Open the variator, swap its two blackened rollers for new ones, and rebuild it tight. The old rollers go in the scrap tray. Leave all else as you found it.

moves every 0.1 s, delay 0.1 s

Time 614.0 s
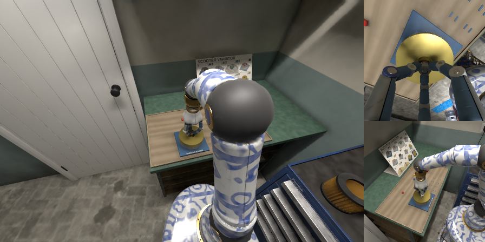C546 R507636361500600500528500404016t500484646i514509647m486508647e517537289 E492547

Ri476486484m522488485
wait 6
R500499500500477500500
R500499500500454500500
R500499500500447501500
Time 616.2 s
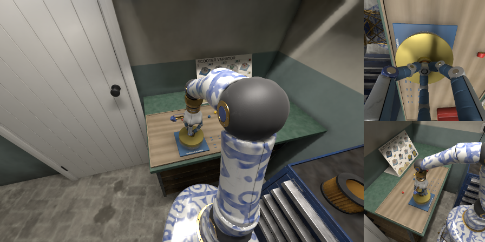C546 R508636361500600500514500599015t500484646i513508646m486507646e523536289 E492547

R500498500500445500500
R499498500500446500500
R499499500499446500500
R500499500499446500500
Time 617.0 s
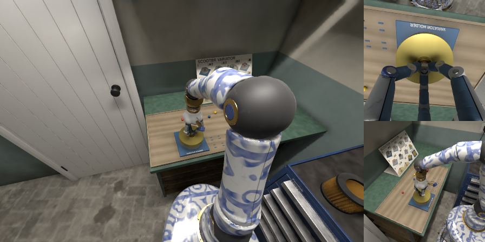C546 R508636361500600500400500505015t500484646i514508646m486507646e525536290 E492547

R500499500499446500500
R500499500499445500500
R500499500500446500500t500519489i477485484m525488483
R500499500500452500500t500507497i491494496m509495496
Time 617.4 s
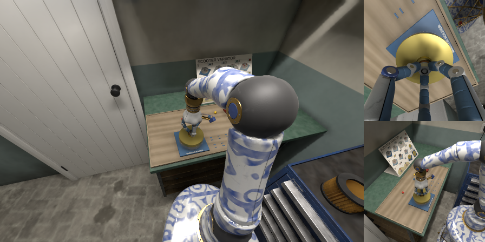C546 R508636361500600500429500430015t500484646i514508646m487507646e527536291 E492547

R500499500500461500500t500499500i500501500m499500500
R500499500500482500500t500499500i501501500
R500499500501504500500t500498499m499501499
R500500500501527500500t500498499i501500499m499501499
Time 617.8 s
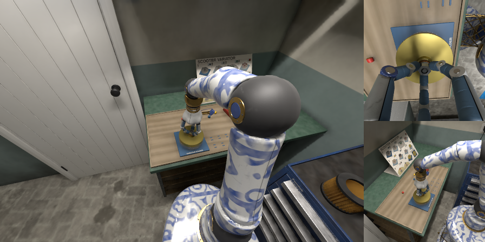C546 R508636361500600500464500407020t500482646i516510647m484508647e528536291 E492547

R500500500500544500500t500495500i505502499m495503500
R500499500500550500500t500495500i505503499m495503500
R500499500500551500500t500497501
R500500500500551500500i502501500
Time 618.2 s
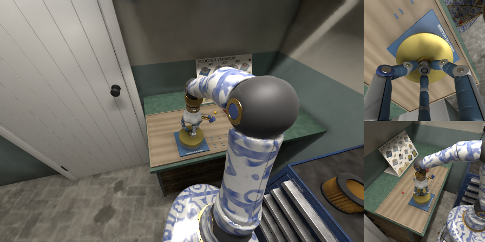C546 R508636361500600500415500447030t500477646i520511646m480511646e527536290 E492547

R500500500500551500500t500499501i500500501
R500500500500551500500
R500500500500550500500
R500500500501551500500
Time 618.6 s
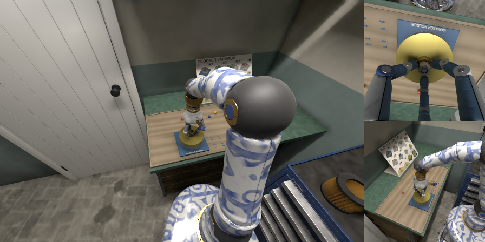C546 R508636361500600500402500521032t500476647i521512647m479512646e525536290 E492547

R500499500501551500500
R500499500500551500500
R500500500500550500500
R501500500500551500500
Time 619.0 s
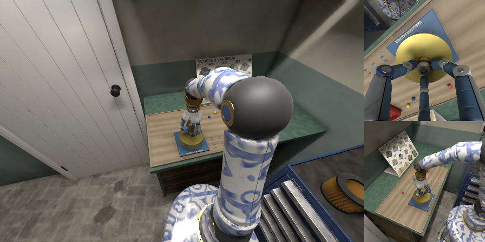C546 R507636361500600500445500584032t500476647i521512647m479512646e524536290 E492547

R500499500500550500500
R500500500500550500500
R500500500501550500500
R500500500501551500500
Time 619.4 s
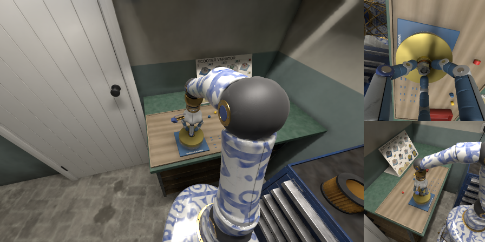C546 R508636361500600500519500598032t500476647i521512647m479512646e523536290 E492547

R500499500500551500500
R501499500500550500500
R500500499501550500500
R500500499501551500500
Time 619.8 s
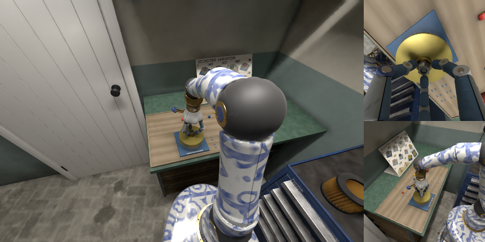C546 R508636361500600500582500557032t500476647i521512647m479512646e522536289 E492547

R500500500500550500500
R500500501500551500500
R500499500500551500500
R500499499501551500500
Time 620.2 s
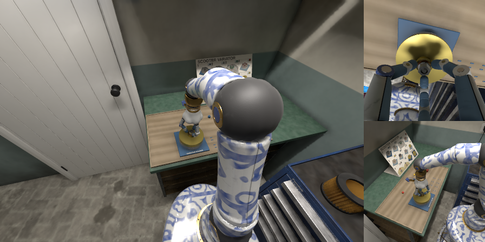C546 R508636361500600500599500484032t500476647i521512647m479512646e521536289 E492547

R500500500501549500500t500503500i497498500m502499501
R500500500500540500500t500506500i495497500m504498501
R500500500500530500500m504498500
R500500500500517500500t500506500i495497500m505497500
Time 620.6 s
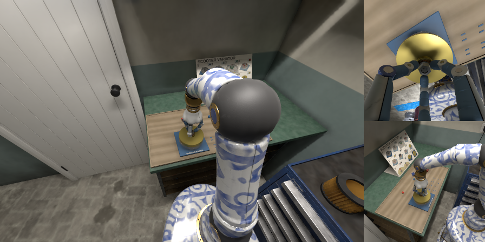C546 R508636361500600500567500426025t500480647i518510647m481511647e520536289 E492547

Rt500506500i495497500m505497500
Rt500503500i499500500m505497500
Rt500502499i497498498m502499499
R500500500500496500500t500511494i485491491m514492492
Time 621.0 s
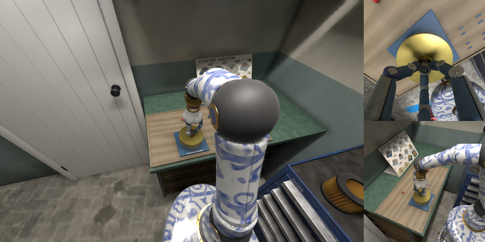C546 R507635361500600500560500420019t500483648i516509648m485509648e519536289 E492547

R501500500500477500500t500517491i478487487m520489487
R500499500500456500500t500514492i481489489m517490489
R500499500500446500500t500513493i483489490m517491490
R500499500500445500500t500514493m518491490
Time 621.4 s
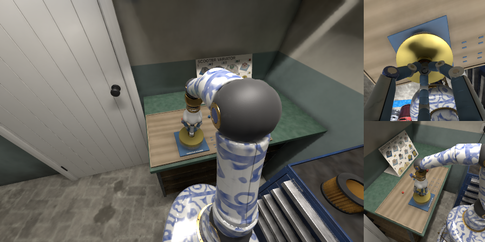C546 R507636361500600500589500454016t500485646i514509647m485508647e520536289 E492547

R500499500500445500500t500515493i482488489m519491489
R500499500500445500500
R501499500499445500500t500514493
R501499500499445500500i483488489
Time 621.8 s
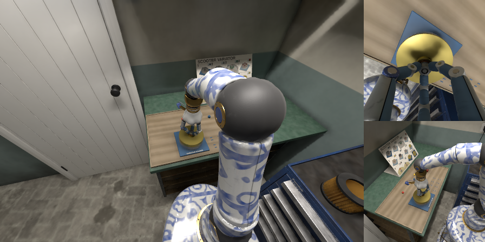C546 R507636361500600500594500535016t500485646i514509647m485508647e521536289 E492547

R500499501500445500500i483489490m518492490
R500499501500445500500
R500499501500445500500i484489490
R500499501500445500500
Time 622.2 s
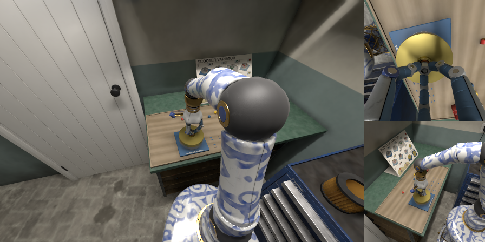C546 R508636361500600500537500593016t500484647i514508647m485508647e523536289 E492547

R500499501499445500500t500514493
R500499501499445500500
R500499501500444500500
R500499501500445500500
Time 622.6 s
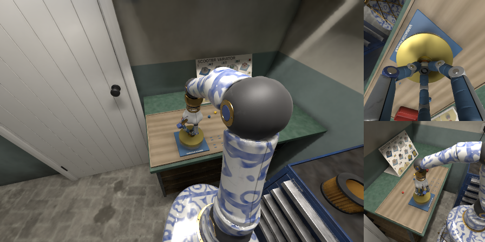C546 R508636361500600500455500589016t500484647i514508647m486508646e524536290 E492547

R499499501499445500500
R499499501499445500500
R499499500500446500500
R499499500500445500500
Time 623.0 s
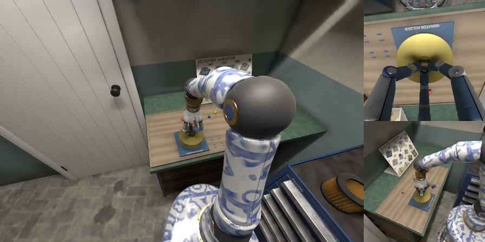C546 R508635361500600500404500526016t500484647i515508647m486508646e525536290 E492547

R499499500500445500500
R500499500500445500500
R499499500499445500500
R499499500499446500500t500510495i487492493m513494493
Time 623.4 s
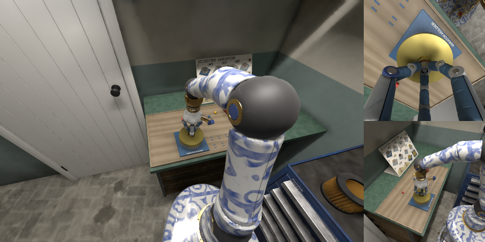C546 R508635361500600500416500446016t500484647i515508647m486508646e527536290 E492547

R500499500500452500500t500504498i495497498m504498498
R500499500500461500500t500499500i500501500m499500500
Rt500499500i501500500
R500500500500504500500t500498500i501500500m499501500
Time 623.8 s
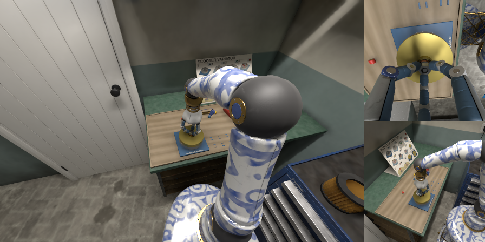C546 R508635361500600500465500406020t500483647i516509647m484508647e528536291 E492547

R500500500500527500500t500498500i502500500m498501500
R500500500500543500500t500494499i504502499m495503499
R500500500501550500500t500495500i504503499m495503500
R500499499501551500500m497502500
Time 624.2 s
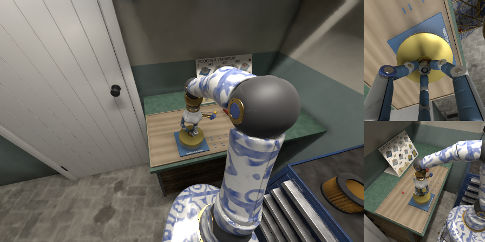C546 R508635361500600500427500431027t500478646i519510647m482510646e527536291 E492547

R500499499500551500500
R500500500500550500500
R500500501500550500500
R500500500500551500500
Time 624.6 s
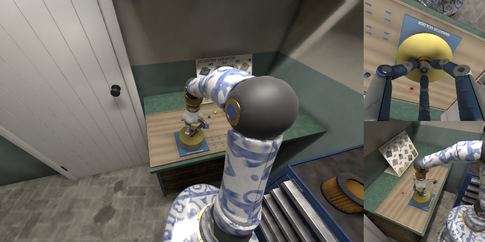C546 R507635361500600500400500502031t500476647i521512646m480511646e526536290 E492547

R500500500500551500500
R500500500501551500500
R500500500501550500500
R500500500500550500500
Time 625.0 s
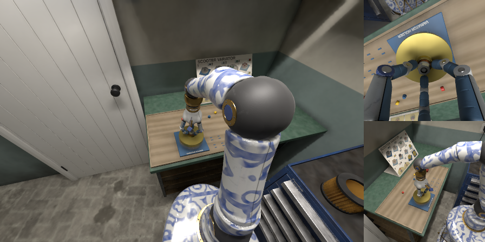C546 R507635361500600500430500571031t500476647i521512646m480511646e525536290 E492547

R500500500500550500500
R501499500501551500500
R501499500501551500500
R500500500500551500500
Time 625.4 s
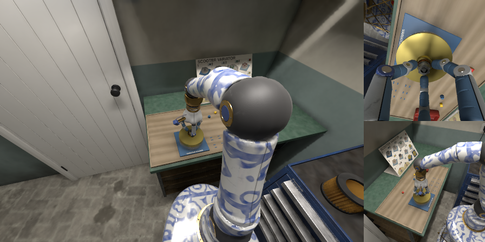C546 R508635361500600500499500600031t500476647i521512646m480511646e524536290 E492547

R500500500500551500500
R500500500501550500500
R500500499501550500500
R500500500500551500500
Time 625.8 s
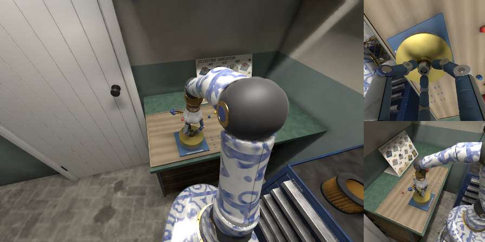C546 R508635361500600500569500572031t500476647i521512646m480511646e522536289 E492547

R500499500500551500500
R500500500501550500500
R500500500501550500500
R500500500500551500500
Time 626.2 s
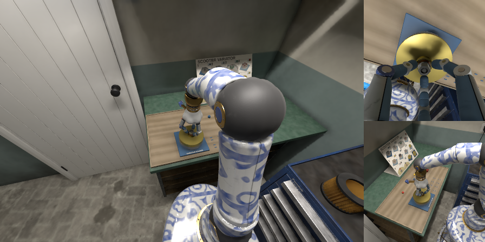C546 R508635361500600500600500503031t500476647i521512646m480511646e521536289 E492547

R500500500500551500500
R500500500501549500500t500503500i498499500m502499500
R500499499501541500500t500506500i496498500m504498500
R500499500500531500500m504498500
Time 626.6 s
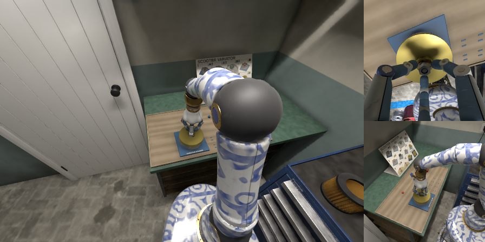C546 R508635361500600500576500435029t500478647i520512646m480511647e520536289 E492547

R500500500500517500500t500506500i496498500m504498500
Rt500505500i496498500m504498500
Rt500503500i496498500m504498500
Rt500500499i496497500m501500500
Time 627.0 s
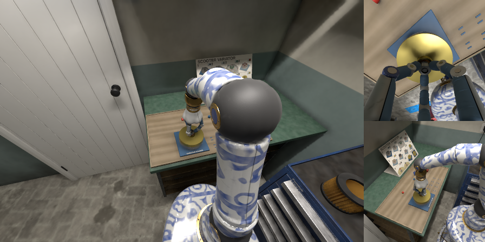C546 R508635361500600500560500420020t500483648i516509647m484509647e520536288 E492547

R500500500500496500500t500506497i495497497m506497497
R500500500499477500500t500512494i489494493m512493493
R500500500499456500500t500516493i484491490m517490490
R500499500500447500500
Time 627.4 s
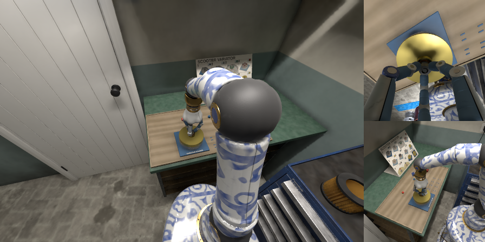C546 R508635361500600500578500437017t500484647i514509646m485508646e520536289 E492547

R501499500500446500500i486490492
R501499500500444500500
R501499500500444500500
R501499500500445500500
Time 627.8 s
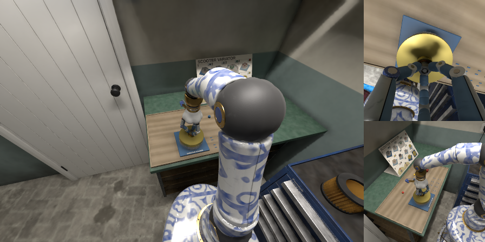C546 R507635361500600500599500516017t500485647i514509646m485508646e521536289 E492547

R501499500500446500500
R500499501500445500500
R500499501499445500500
R500499501499445500500
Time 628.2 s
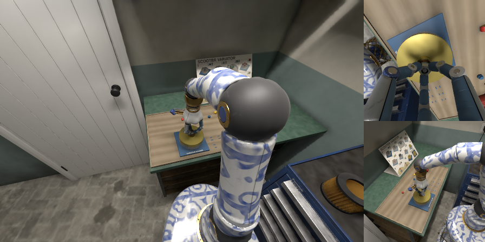C546 R507635361500600500555500584017t500485647i514509646m485508646e523536289 E492547

R500499501500445500500
R500499501500445500500
R500499501500445500500
R500499501500445500500
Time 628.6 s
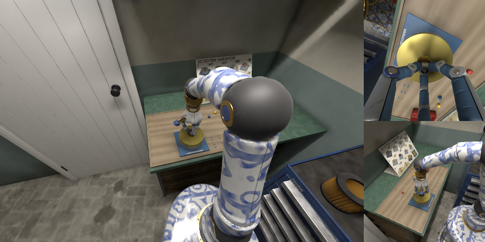C546 R508635361500600500475500597017t500485647i514509646m485508646e524536290 E492547

R500499501500445500500
R499499501500445500500
R499499501499445500500t500514493i487489492m517492491
R499499501499445500500
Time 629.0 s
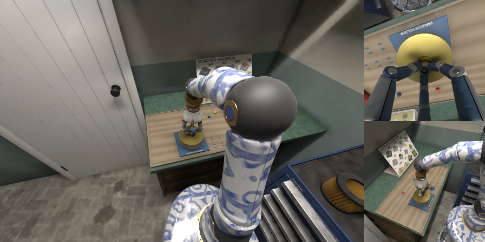C546 R508635361500600500411500546017t500485647i514509646m485508646e525536290 E492547

R499499501500445500500
R499499500500445500500
R499499500500445500500i485491491m515491491
R499499500499445500500
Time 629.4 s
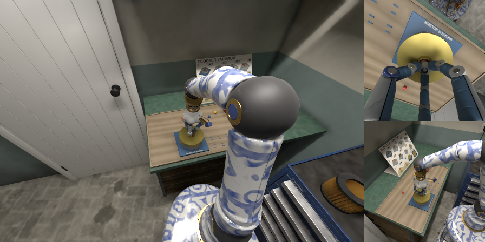C546 R508635361500600500406500465016t500485647i515508646m486508646e526536290 E492547

R499499500499446500500t500511495i488493494m511493494
R500499500500452500500t500504498i496497498m504498498
R500499499500461500500t500499500i501500500m500501500
R500500499500482500500t500499500i501500500m499501500
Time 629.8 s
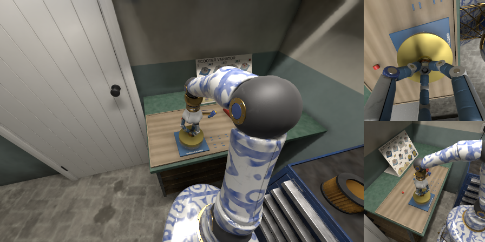C546 R508635361500600500457500410018t500484647i516509647m485509646e528536290 E492547

R500500500500504500500t500499500i502500500m499501500
R500500500500527500500t500498500i502501500m499501500
R500500500500543500500t500493500i505503500m496503500
R500500500500549500500t500493499m495502500
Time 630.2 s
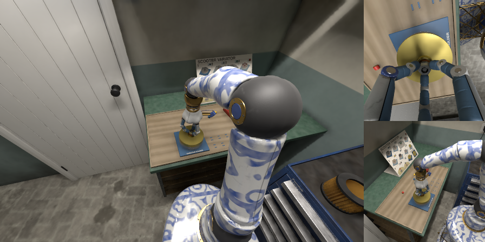C546 R508635361500600500441500419023t500481647i518509647m484510647e528536290 E492547

R500499500501551500500t500496499i502502500m496502500
R500500500501551500500
R500500500500551500500
R500500500500550501500
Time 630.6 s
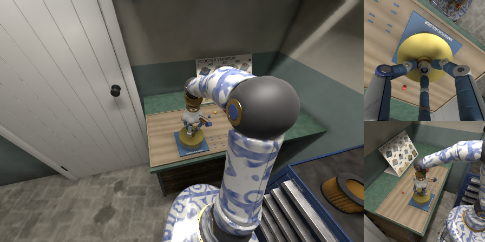C546 R507635361500600500401500483032t500476646i521512647m480512647e526536290 E492547

R500500500501550500500
R500499500500551500500
R500499500500551500500
R501500500500551500500
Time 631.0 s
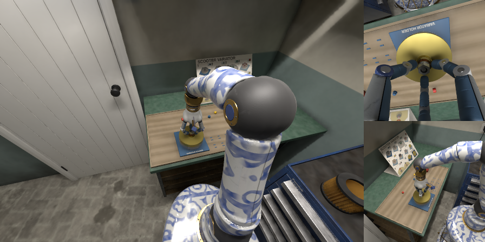C546 R508635361500600500417500556032t500476646i521512647m479512647e525536290 E492547

R500500500501551500500
R500500500501550500500
R500500500500550500500
R500500500500551500500
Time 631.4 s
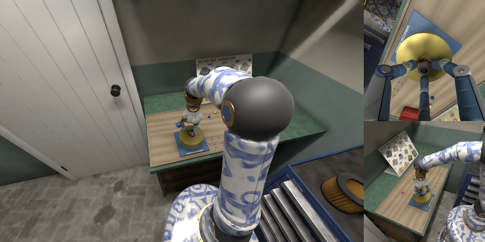C546 R508635361500600500481500598032t500476646i521512647m479512647e524536289 E492547

R500500500501550500500
R500499499501551500500
R500499500500551500500
R500500500500551500500
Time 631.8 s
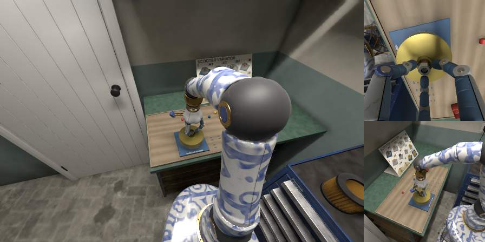C546 R508635361500600500555500584032t500476646i521512647m479512647e523536289 E492547

R500500500501550500500
R500500500501550500500
R501500500500551500500
R500500500500550500500
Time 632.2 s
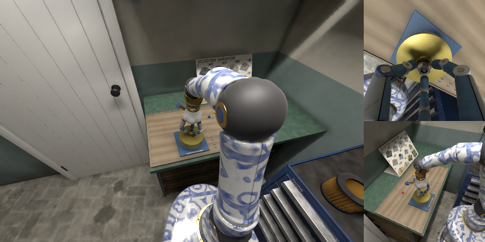C546 R507635361500600500597500522032t500476646i521512647m479512647e522536289 E492547

R500500500501551500500
R500500500501551500500e493500498
R500499500500549500500t500502500i497499500m503498500
R499500499500541500500t500505500i495498500m504497500
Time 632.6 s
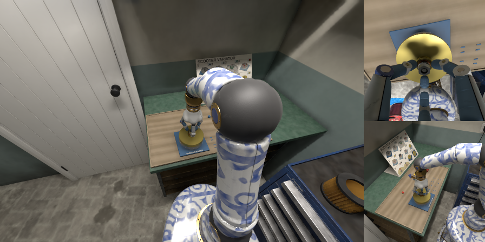C546 R507635361500600500586500448032t500476646i521512647m479512647e520536289 E492547

R501500500500530500500i495497500m504497500
R500499500500516500500t500504500i495497500m505497500
Rt500504500i495497500m505497500
R500500500t500504500i499499500m505497500
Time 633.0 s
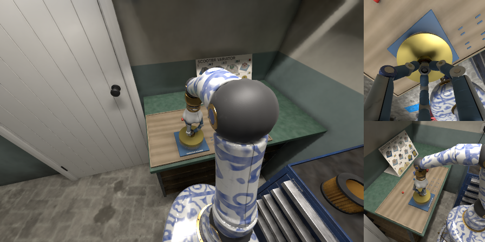C546 R507635361500600500560500420021t500481646i516509647m484509647e519536288 E492547

R500500500500500500500t500504500m500500499
Rt500502499i494497497m506497497
R501500500500496500500t500506497i488493494m511494494
R501500500500477500500t500508495i485491492m514492492
R500500500500456500500t500509496i486492493
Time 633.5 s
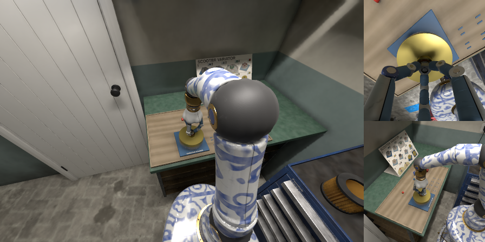C546 R508635361500600500562500421018t500483647i515509647m485508647e519536288 E492547

R500500500500446500500t500510495m515493492
R500499500500445500500t500511495i485491491m517492491
R500499500500445500500t500512494i483490490m518492490
R500500500500445500500
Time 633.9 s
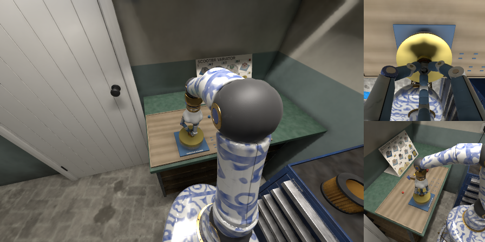C546 R508635361500600500599500484017t500484646i514509647m485507646e520536289 E492547

R500499500499445500500
R500499500499445500500
R500500500500445500500
R500499500500445500500
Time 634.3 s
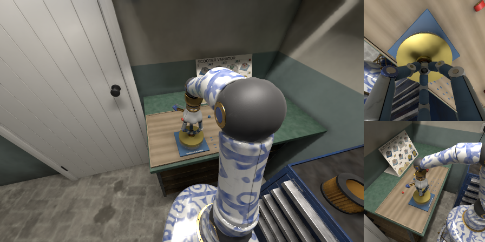C546 R508635361500600500578500563017t500484646i514509647m485507646e522536289 E492547

R500499500499446500500
R500499501499445500500
R500499500500445500500
R500500500500445500500i484489490m519493490
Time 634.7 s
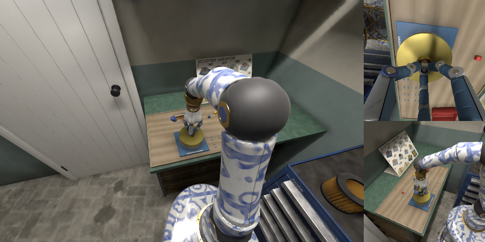C546 R508635361500600500506500600017t500484646i514508647m485507646e523536289 E492547

R500499500499445500500
R500499501499445500500
R500500500499445500500
R500499500500445500500
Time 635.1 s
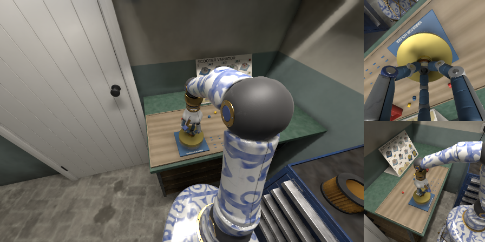C546 R508635361500600500430500571016t500483646i514508647m486507646e524536289 E492547

R500499500500445500500
R500500500500445500500
R500500500499445500500
R500499500499445500500
